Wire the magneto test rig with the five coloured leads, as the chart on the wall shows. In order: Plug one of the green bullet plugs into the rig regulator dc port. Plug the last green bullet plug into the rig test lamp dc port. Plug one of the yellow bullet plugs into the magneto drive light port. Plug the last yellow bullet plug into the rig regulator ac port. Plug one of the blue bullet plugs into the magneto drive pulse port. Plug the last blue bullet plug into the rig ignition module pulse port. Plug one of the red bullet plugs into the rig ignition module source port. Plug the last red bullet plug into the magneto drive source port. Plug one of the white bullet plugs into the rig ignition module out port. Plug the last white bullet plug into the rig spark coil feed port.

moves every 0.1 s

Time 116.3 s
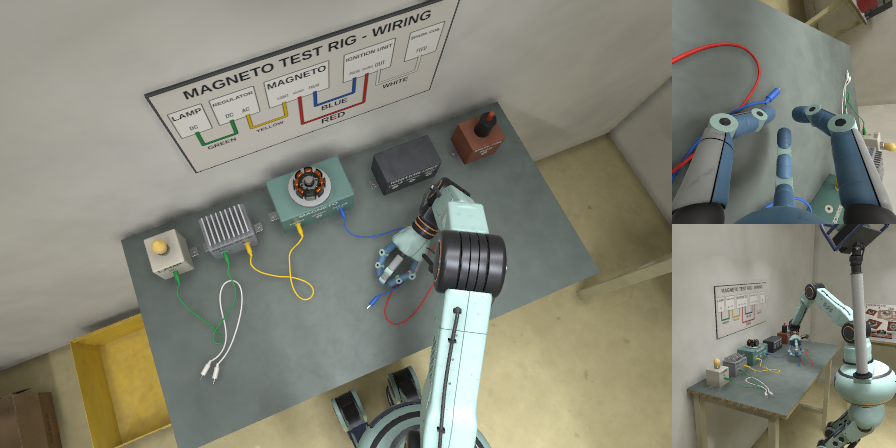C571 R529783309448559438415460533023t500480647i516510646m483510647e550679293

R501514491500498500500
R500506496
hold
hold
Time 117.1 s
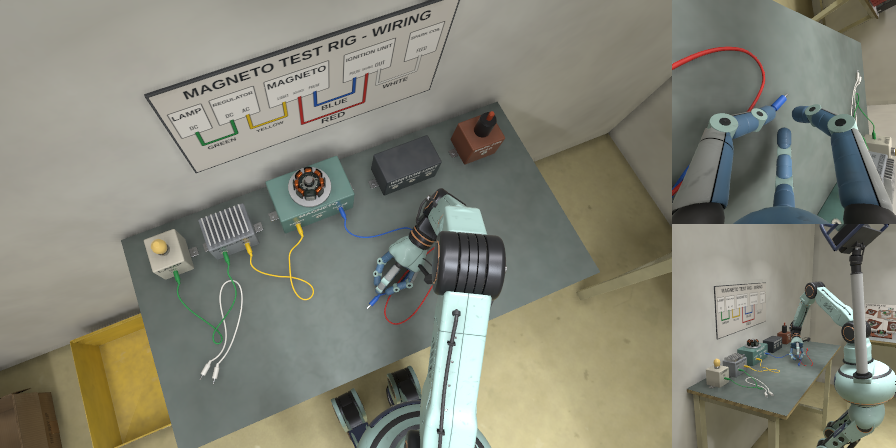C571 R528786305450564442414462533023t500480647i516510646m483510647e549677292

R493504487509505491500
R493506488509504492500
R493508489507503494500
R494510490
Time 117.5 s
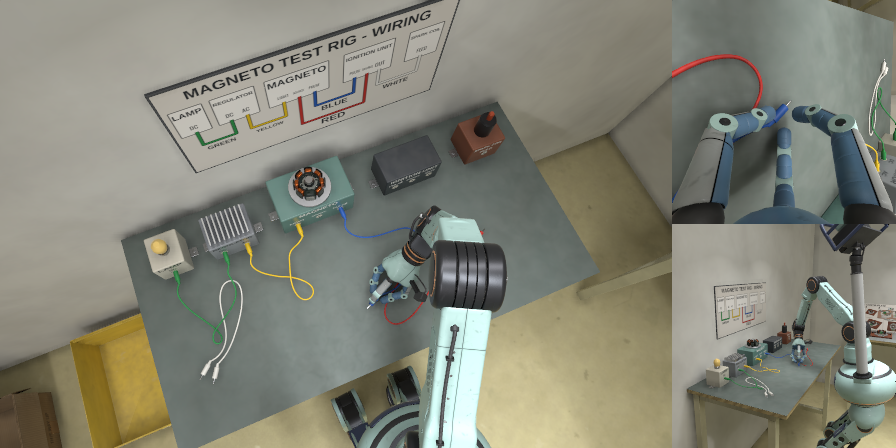C571 R525790300454575453412467534023t500480647i516510646m483510647e545668286

R495511493t500502499m501499499
R497509497t500504498i496497498m505497497
R499505499t500503500i498498500m502498500
R500503499t500501500i497498499m503498499
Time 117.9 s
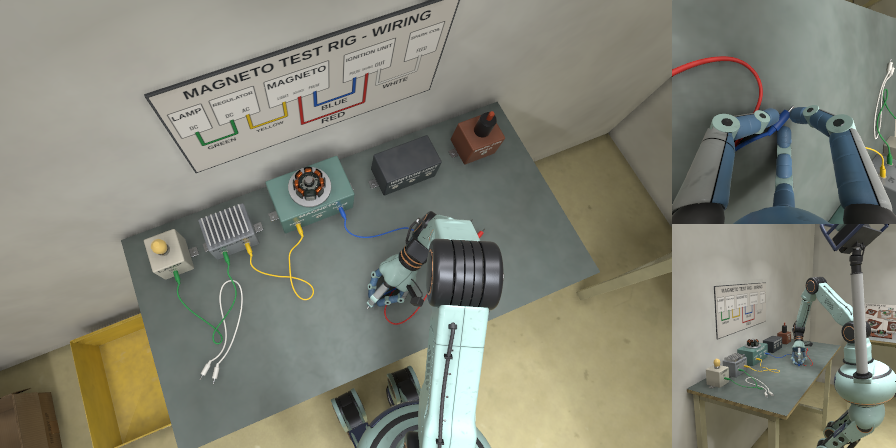C571 R524793299454575453412467534015t500485645i514508646m487508646e545669287

Rt500501500i497498499m504498499
R500502500t500501500i496498498m504497498
R500502500
hold
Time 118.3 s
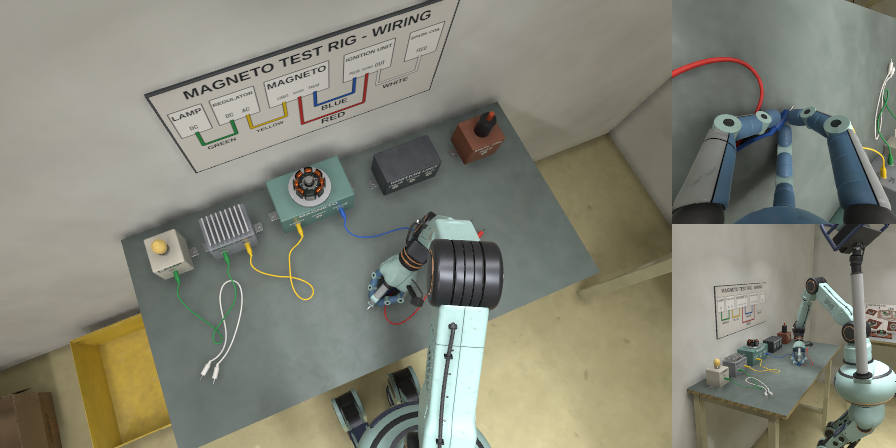C571 R524793298454575453412467534010t500487644i511506644m488508645e545669287

R499502500
hold
hold
R500500500
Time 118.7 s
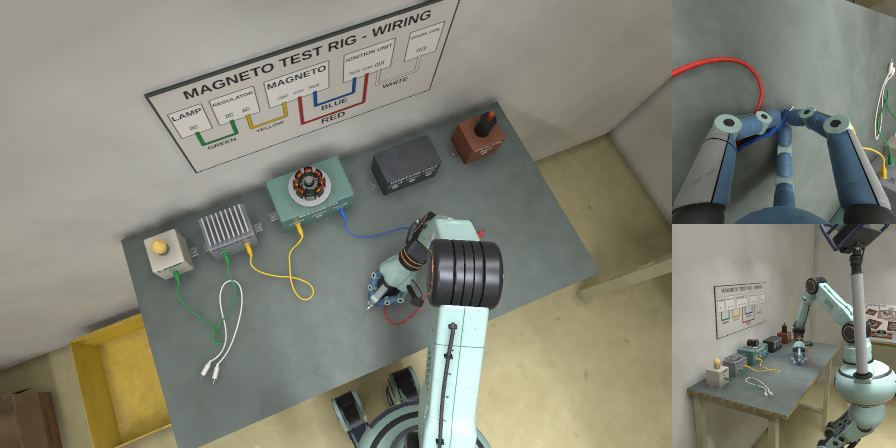C571 R524793298454575453412467534010t500487644i510506644m488508645e545669287

R500497501
R502488505
R505479510500501500500i501500501m500498500
R510475520500505500500
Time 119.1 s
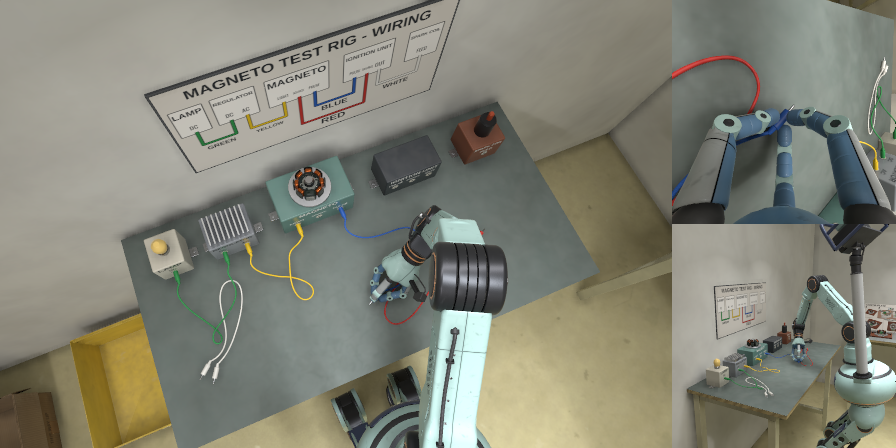C571 R525787302453575454412467536011t500486645i511506644m489507645e545666285

R514475528500509500500
R514481526500513501500
R511488520500516501500i499500500m501499500
R509492515500518500500
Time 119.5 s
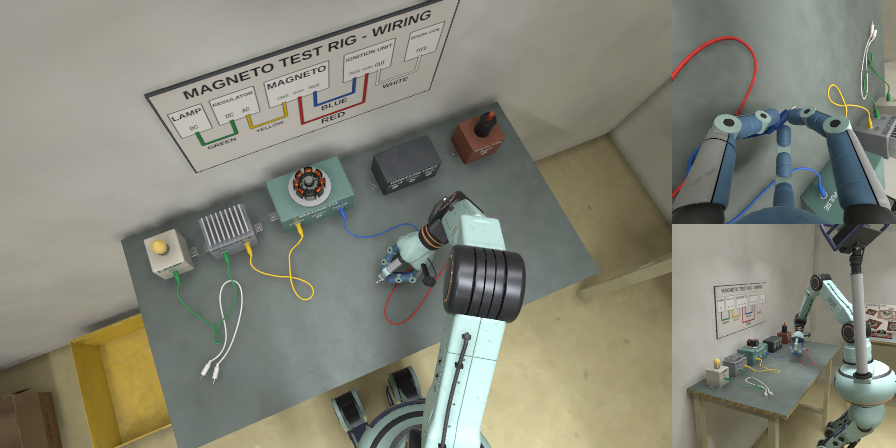C571 R531779312444575465422467553012t500486645i511506645m488507646e550664283

R508493514500519500500
R507493513499519501500t500502500m502498499
R508493513499518501500
R508494513500518501500
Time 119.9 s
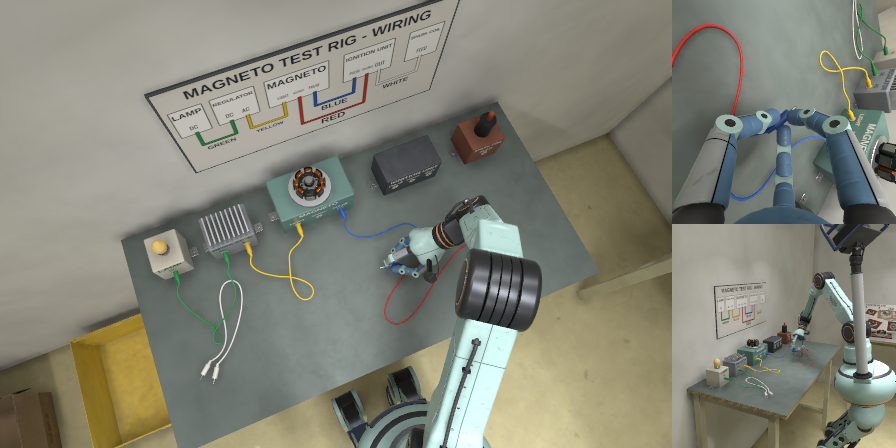C571 R534776319436574481440467573011t500486646i511506645m488507646e554662280

R507494513501519501500t500502499i499500500m503498499
R507494513500519501500
R507494513500518500500
R507495513500518500500
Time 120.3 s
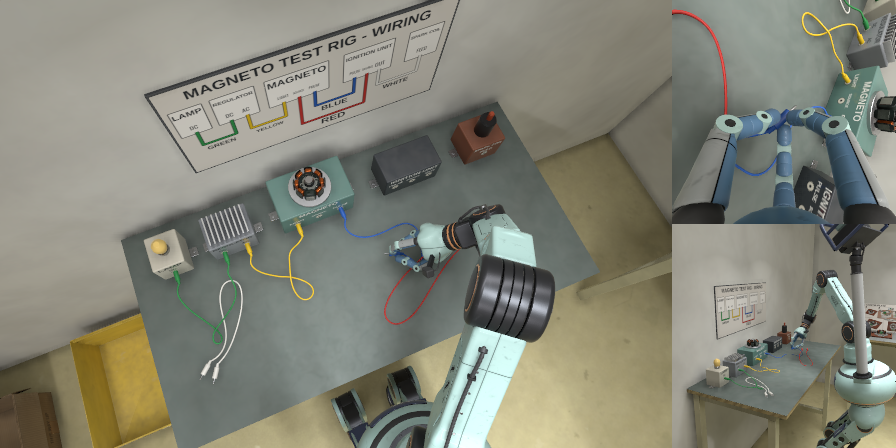C571 R537773325433574500463466587010t500486645i510506645m488507646e556659277

R507495513500518501500i500499500
R507495513500518501500t500502499
R506495513501519500500
R506495514501519500500
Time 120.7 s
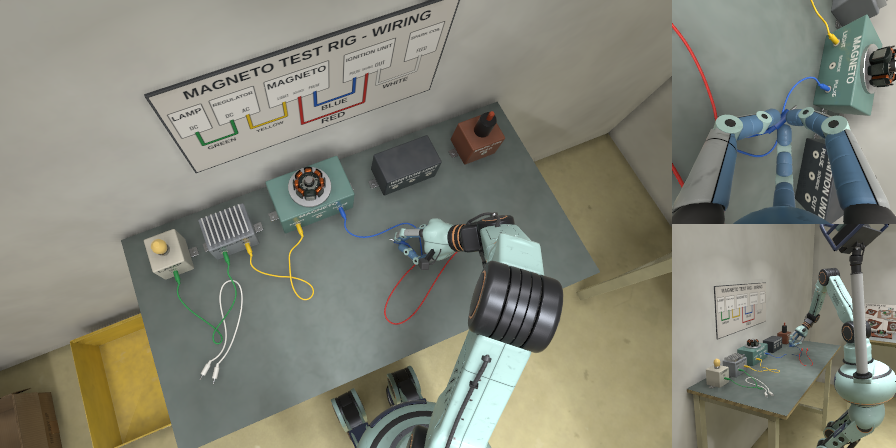C571 R539771331434573517486466593010t500487645i510505645m489507646e557656273

R506495513500518500500
R506495514500519501500
R506496514501519501500
R506496514501518500500
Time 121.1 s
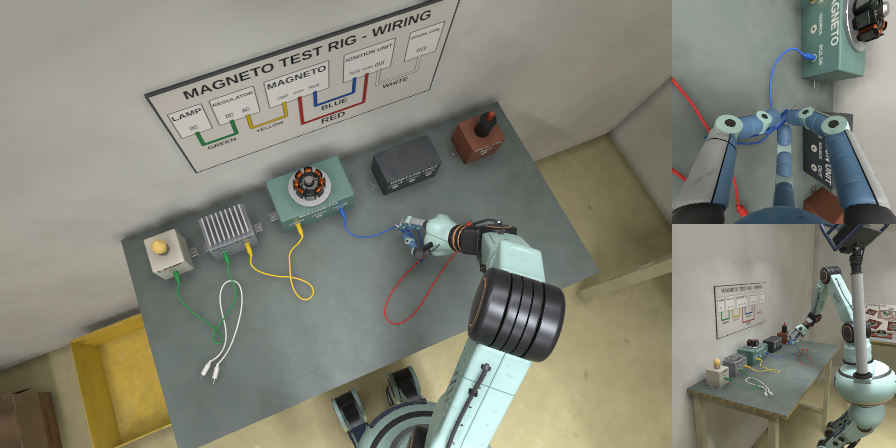C571 R543769338441572537516465592010t500487645i510505645m489507646e556653270

R505496514500518500500
R505496514500519500500
R505496514501519500500
R505496514501518500500
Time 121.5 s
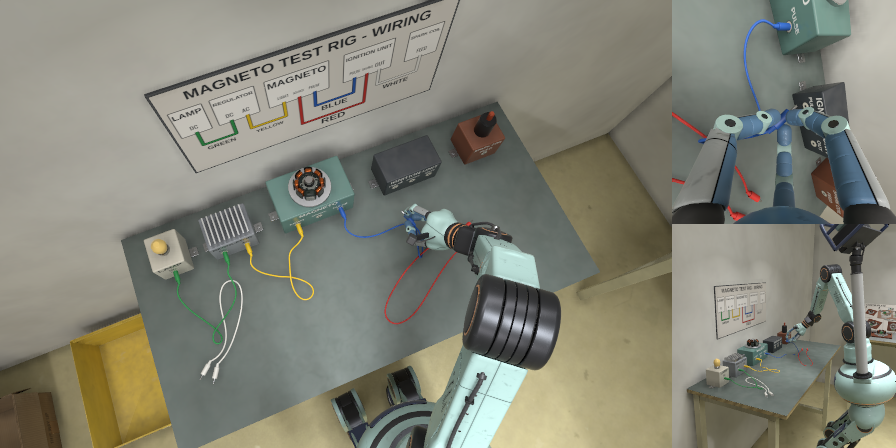C571 R545767345454572552541465584009t500487645i510505645m489507646e553651268

R504497515501518500500
R504497517501519500500
R505496520501518500500
R505496528500514500500
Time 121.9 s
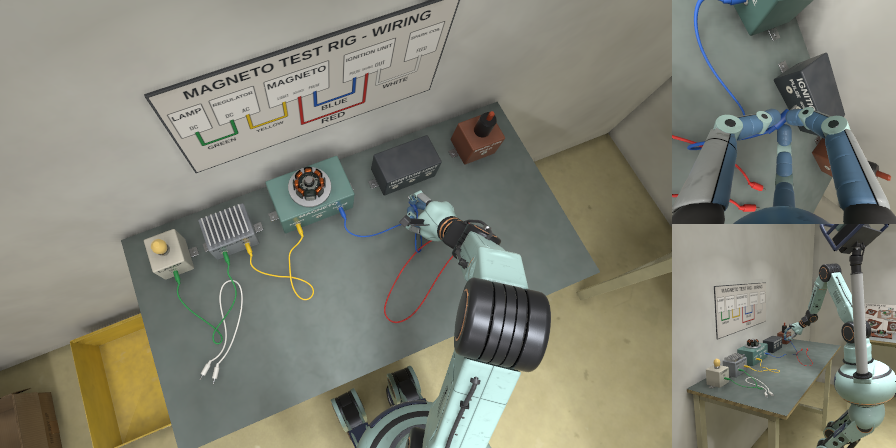C571 R548766354469571563562465570009t500487645i510505645m489507646e550650267

R504497534500510500500
R501499530501506500500
R499501521
R498501511t500503499i499500499m502496498
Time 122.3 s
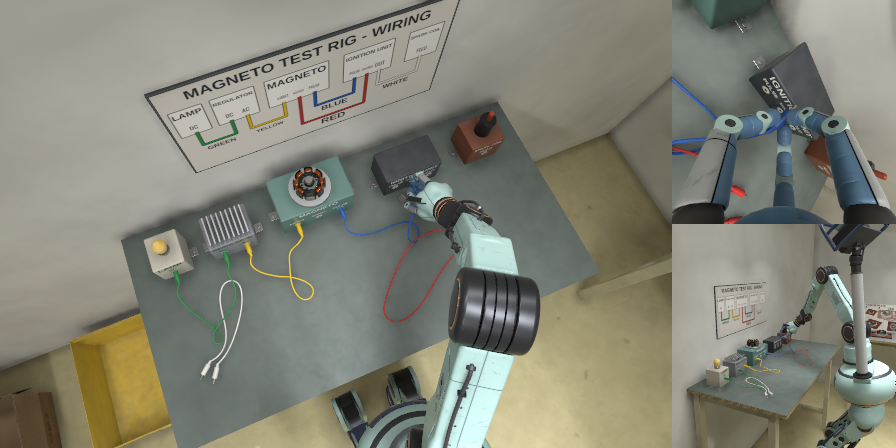C571 R548766364473571565567465566009t500487645i510505645m489507646e549653271

Rt500502500i499500500m502497499
hold
Rt500502499
R500500501t500503499
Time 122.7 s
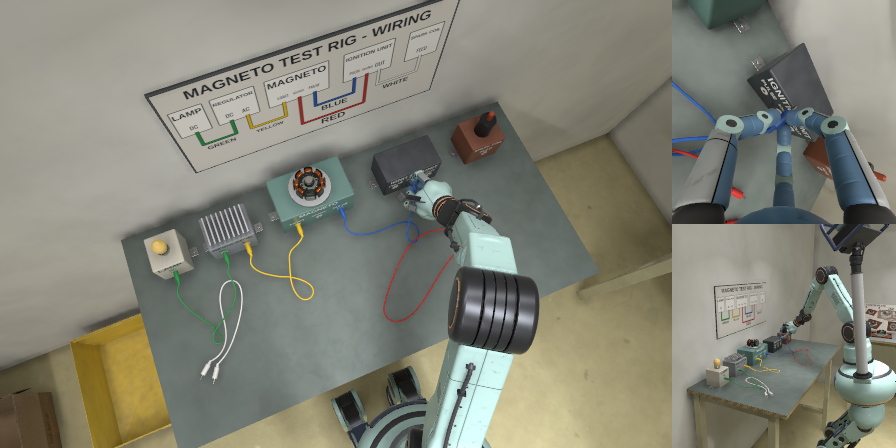C571 R548766365473571566567465565009t500487646i509505645m488507646e548653272

R498499507497500499500
R496499513495500498500
R494500517494500497500
R494501518494500497500
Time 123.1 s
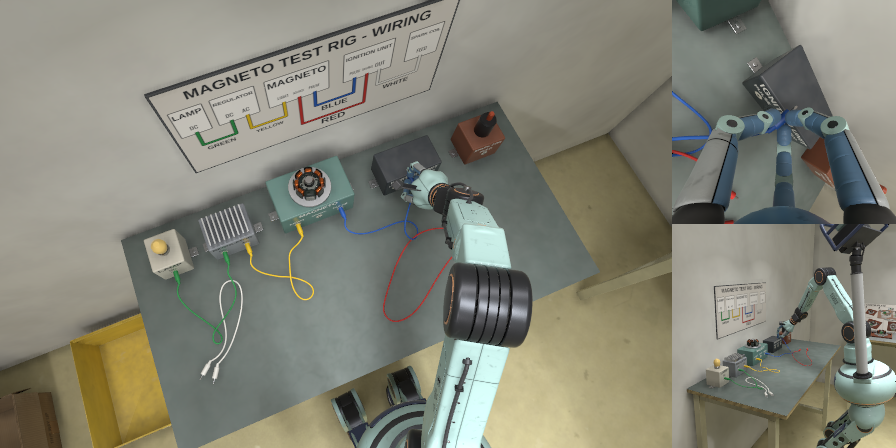C571 R546766371476576560566467568009t500487646i509505645m488507647e547655274

R496503515494500498500
R497506510495500498500
R498507505
R499507501
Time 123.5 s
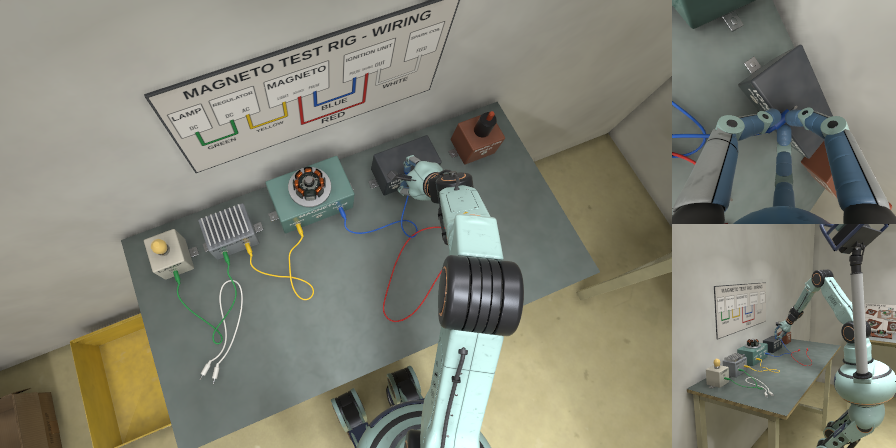C571 R545769375477580556565470570009t500487646i509505645m488507647e546658277

R500505500t500501500m501499500
R500504500t500499500i501501500m499501500
R501503499t500497500i503502500m497501500
R501503498
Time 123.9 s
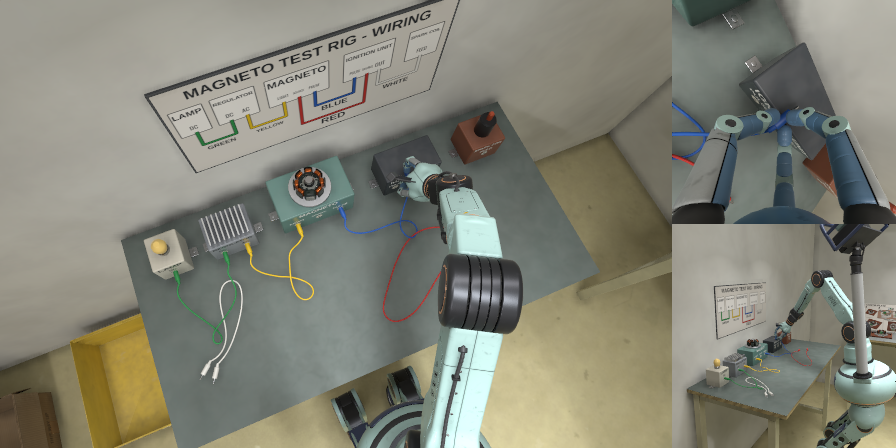C571 R545770374477580556565470570013t500485646i511506645m487508647e546659278

R501503497i502501500
R501503497501500501500
R500503497506499503500
R500504498511500505500
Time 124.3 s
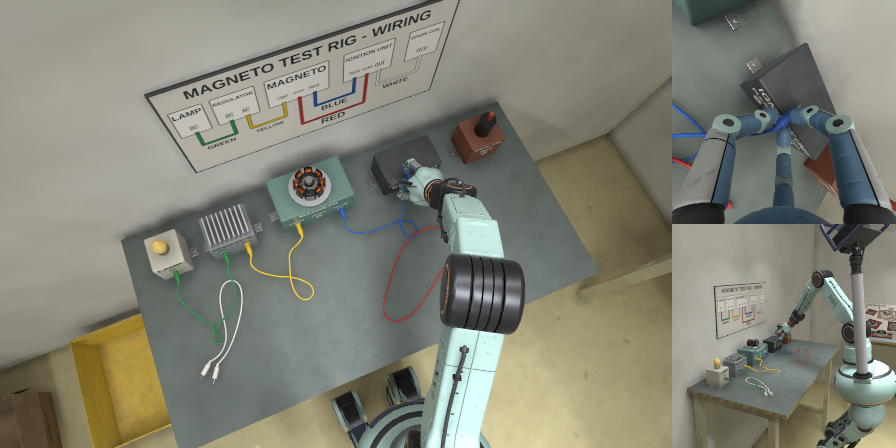C571 R545771373475575560566468568016t500484646i514508645m485508647e547659278

R501503499510500504500i498498500
Ri497498499
R501501501501500500500
hold
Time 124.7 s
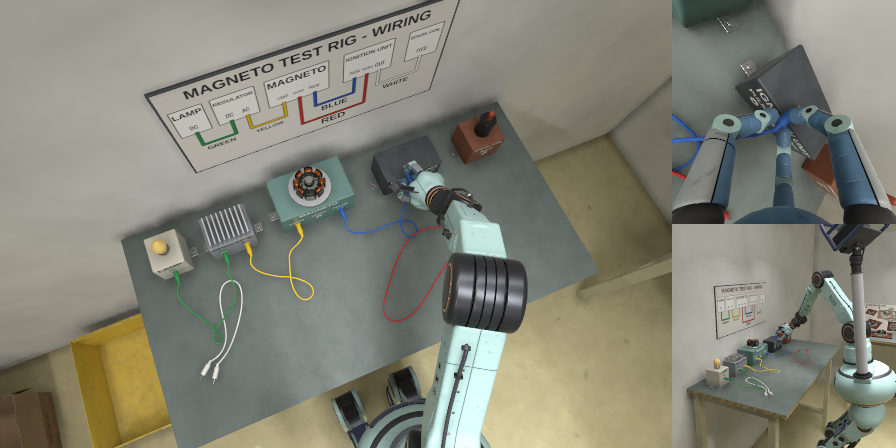C571 R545771374473571566566464566016t500484646i513507645m485508647e548660279

R500501500i497499499
R499502499503500502500i500501501m501500500
R499504499510500505500
R501503500511500504500i501501502
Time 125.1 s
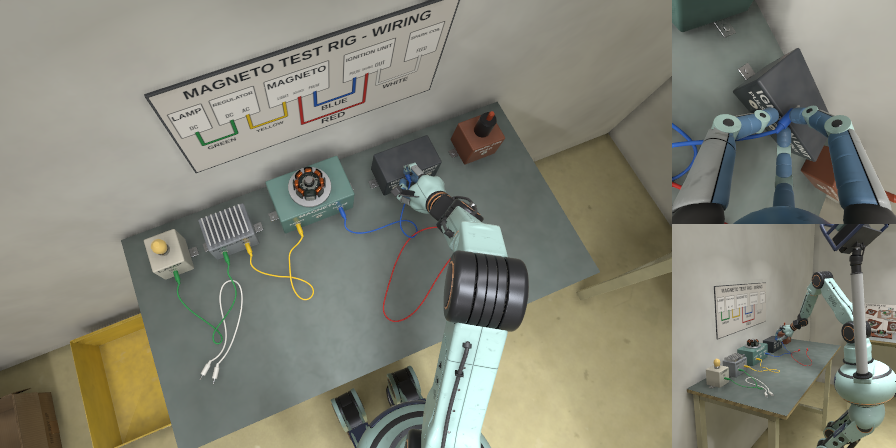C571 R545772373470563572568462562017t500484646i514508646m486508647e549661280

R502502501507501502500i500500501
R500501501
hold
Rt500504501i499499500m505497500
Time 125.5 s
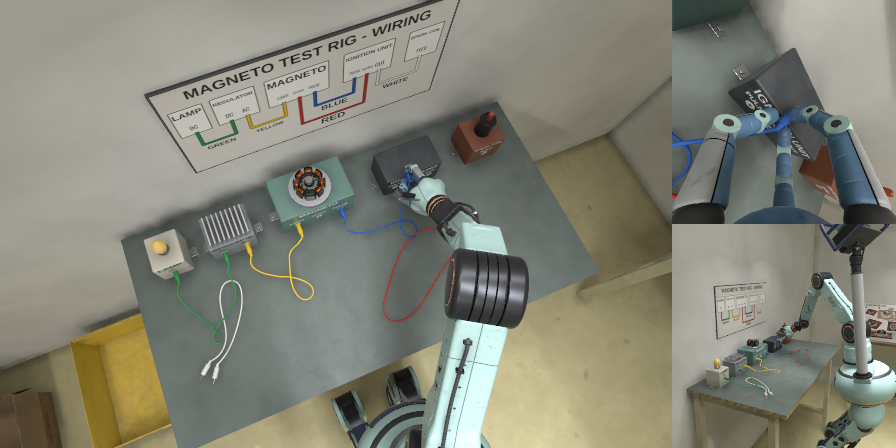C571 R545772374470560574569460560016t500484646i514508647m486508647e550662281

hold
Rt500504500i499499499
Rt500504498i492495497m507497497
Rt500508496i487492494m511494494
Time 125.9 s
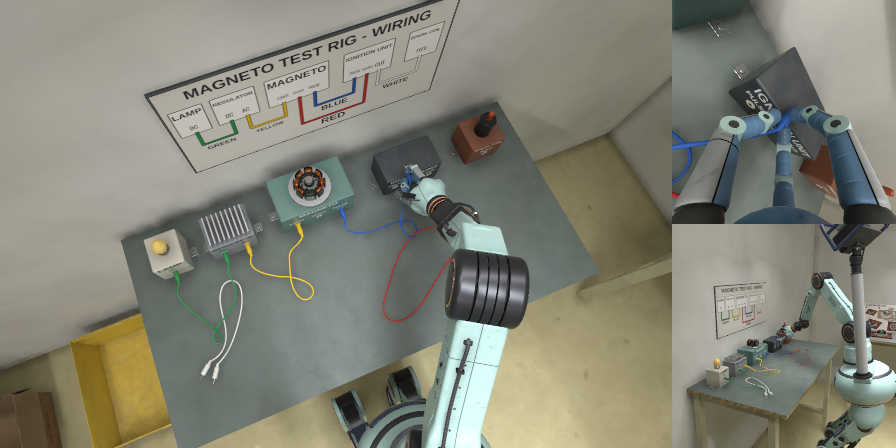C571 R546772373470560574569460560012t500488647i514508647m488506647e550662281

Rt500508496i487492494m512494493
Rt500509496i486492493m513494493
Rt500509495i485492492m514493492
Rt500510495i484491491
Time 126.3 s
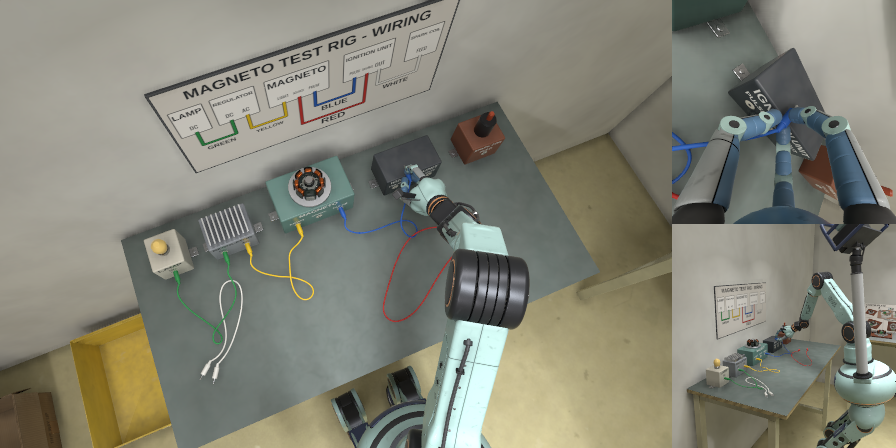C571 R545771374470560574569460560010t500489646i513508647m489505647e550662280

R499500501t500511495m516492491
R499499501t500511494i483490490m517492490
R500498501t500512494i482489489m518491489
R502498493t500512493i481489488m518490488
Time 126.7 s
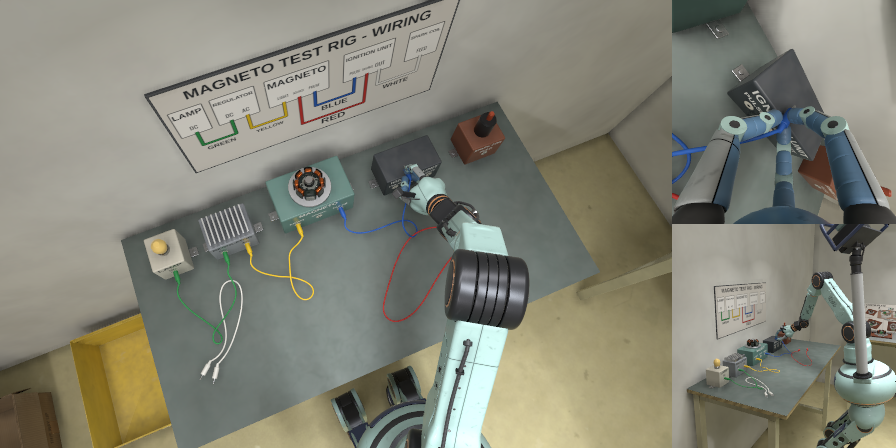C571 R545771373470560574569460560008t500489646i511506647m489506646e550661280

R505498479502499501500
R504505471506499503500t500514492i480489487m520489487
R500515472512500505500t500515492i479488486m521488486
R496524480516500506500t500515491i478488485
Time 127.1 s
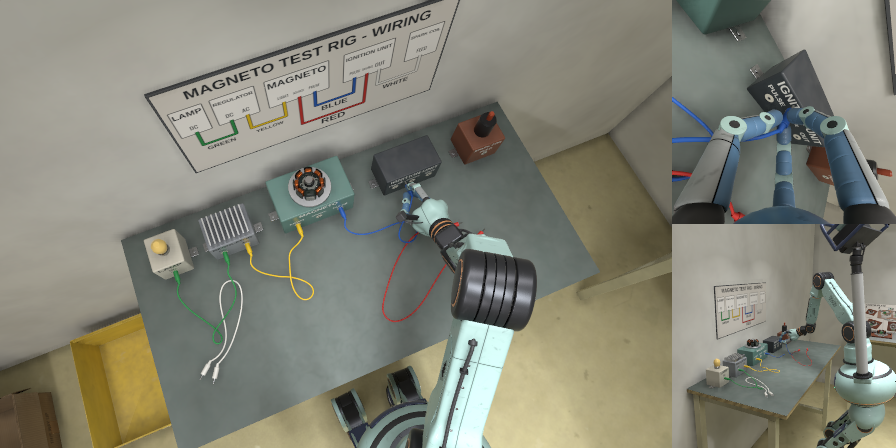C571 R546774362467549581571456556007t500490646i511506647m490506646e552662280

R493529488517500507500
R493529496514500506500
R494525502509500503500
R496517504505500501500
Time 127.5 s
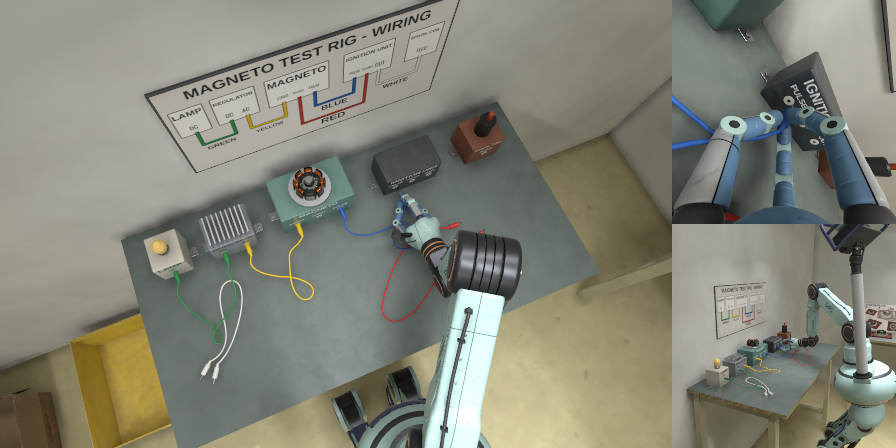C571 R543785361464532588574452548007t500490645i511506647m490506646e555678292

R498508502
hold
hold
R499500502497498500500
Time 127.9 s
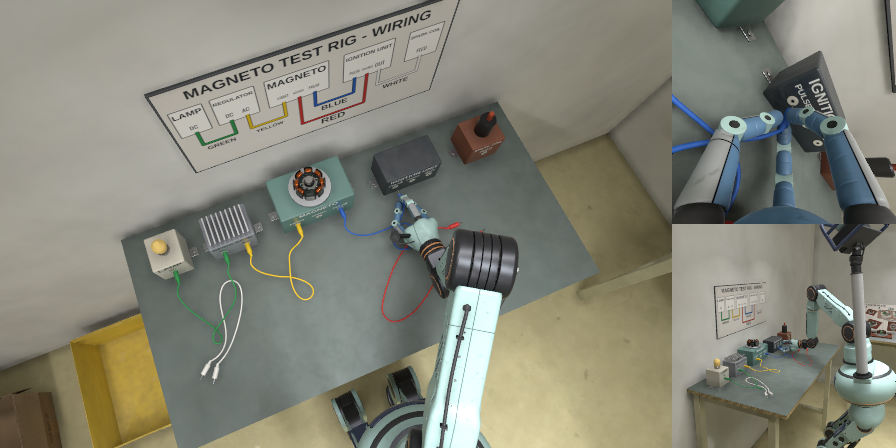C571 R543787362464532588574452548007t500490645i511506647m490506646e555681294

R499500504495497499500
R500499504496497498500
R500499503496497498500
R499499503
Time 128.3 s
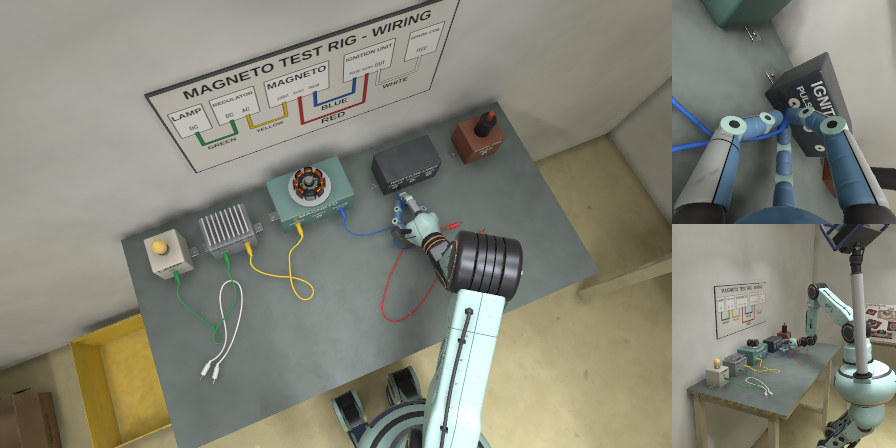C571 R542786363461538584570454554007t500490645i511506647m490506646e556678292

R499500504499499500500
R498500504
R498500503
R498500504
